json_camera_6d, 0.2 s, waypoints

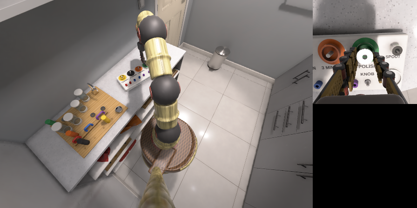R -99 -398 989, 0 45 89, 79 -55 28, 33. Base. Camera 799, 0 -45 -89
{"arm": {"position": [-0.099, -0.398, 0.989], "rotation": [-0.618, -0.700, 0.357, 0.786, -0.552, 0.278], "gripper": 0.033}, "base": [0.000, 0.000, 0.000]}

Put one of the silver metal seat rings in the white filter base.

{"arm": {"position": [-0.098, -0.395, 0.997], "rotation": [-0.618, -0.700, 0.356, 0.786, -0.553, 0.277], "gripper": 0.028}, "base": [0.000, 0.000, 0.000]}
